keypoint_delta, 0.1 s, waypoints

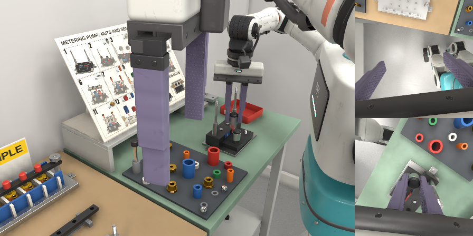R 168 424 804, 0 100 0, -98 0 21, 25. L 2 184 303, 0 100 0, 31 0 95, 128. Base. Camera 549, 0 47 88, 100 0 0

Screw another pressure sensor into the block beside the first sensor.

R511500509476501510523501494 L500500501 B500499500
